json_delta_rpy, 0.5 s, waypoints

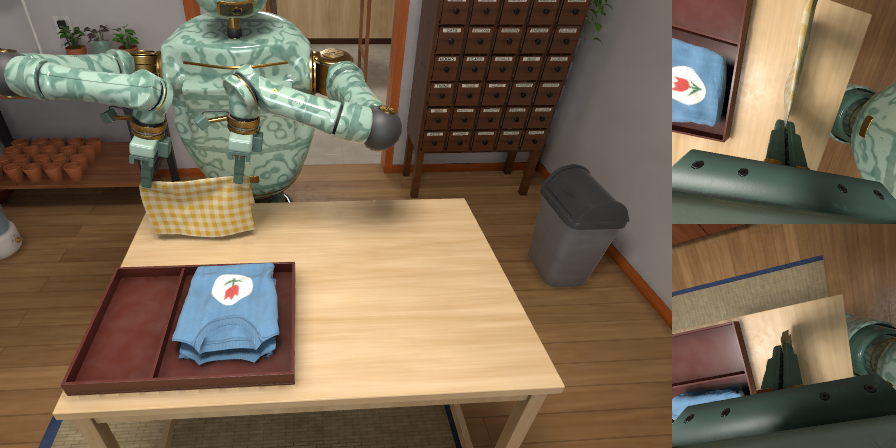R 384 -191 940, 0 -24 -97, -100 -3 1, 2. L 379 13 944, 1 -18 -98, -100 -3 0, 2. Base. Camera 1276 175 1479, -80 6 -60, 6 100 2

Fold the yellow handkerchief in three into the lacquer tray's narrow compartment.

{"right": {"position": {"x": 9.1, "y": -0.4, "z": 10.6}, "rotation": {"roll": 0.0, "pitch": -0.1, "yaw": 0.5}, "grip": 0.04}, "left": {"position": {"x": 5.9, "y": -0.4, "z": 10.5}, "rotation": {"roll": -0.7, "pitch": 0.0, "yaw": 1.0}, "grip": 0.00}}
